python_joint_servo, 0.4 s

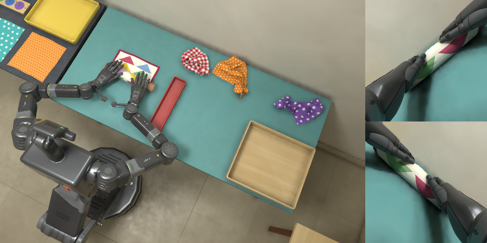R joints 67 38 -78 111 5 -62 73, 580 -75 -10, 43 10 -90, 87 19 45, 28, tips 55 105 73, 27 143 97, 4 154 102, -17 145 98, -39 122 86. L joints 65 39 -75 111 5 -60 71, 586 88 -10, 44 -10 -89, -87 19 -45, 28, tips 55 -105 73, 27 -144 96, 4 -153 102, -17 -145 97, -40 -121 88. Torso joints 187. Base. Camera 75 -577 1626, 26 11 -96, 42 -91 1
right.servo_j([1.177, 0.656, -1.363, 1.936, 0.091, -1.087, 1.280])
right.gripper.move(0.028)
right.move_thumb(0.055, 0.105, 0.073)
right.move_index(0.027, 0.143, 0.097)
right.move_middle(0.004, 0.154, 0.102)
right.move_ring(-0.017, 0.145, 0.098)
right.move_little(-0.039, 0.122, 0.086)
left.servo_j([1.135, 0.680, -1.304, 1.930, 0.094, -1.054, 1.234])
left.gripper.move(0.028)
left.move_thumb(0.055, -0.105, 0.073)
left.move_index(0.027, -0.144, 0.096)
left.move_middle(0.004, -0.153, 0.102)
left.move_ring(-0.017, -0.145, 0.097)
left.move_little(-0.040, -0.121, 0.088)
torso.move(0.187)
base.move(0.000, 0.000, 0.000)

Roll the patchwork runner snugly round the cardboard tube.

right.servo_j([1.191, 0.637, -1.357, 1.879, 0.116, -1.056, 1.258])
right.gripper.move(0.030)
right.move_thumb(0.055, 0.104, 0.075)
right.move_middle(0.004, 0.153, 0.102)
right.move_ring(-0.017, 0.145, 0.097)
right.move_little(-0.040, 0.122, 0.086)
left.servo_j([1.151, 0.658, -1.300, 1.871, 0.123, -1.031, 1.209])
left.gripper.move(0.030)
left.move_thumb(0.055, -0.103, 0.077)
left.move_index(0.028, -0.143, 0.097)
left.move_little(-0.040, -0.122, 0.086)
